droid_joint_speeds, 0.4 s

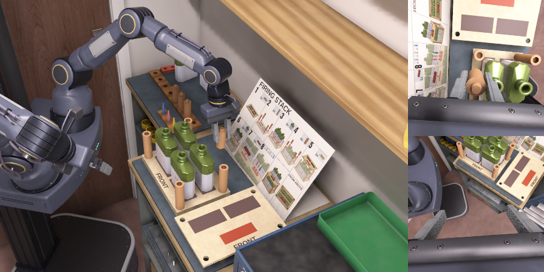R joints -9 -3 -33 81 13 100 -102, 349 -340 440, 10 53 -84, 98 -18 0, 110. L joints -18 52 2 56 -15 69 -28, 624 35 248, 13 -16 -98, -77 -63 0, 29. Torso joints 567. Base. Camera 789 -1114 1300, -14 73 -67, 98 20 1

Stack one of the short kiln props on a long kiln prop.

[0.00, -0.01, 0.00, 0.00, 0.00, 0.00, 0.00, 0.00, -0.06, 0.30, 0.00, -0.28, -0.01, -0.02, 0.05, 0.78, 0.000, 0.000, 0.000, 0.000]
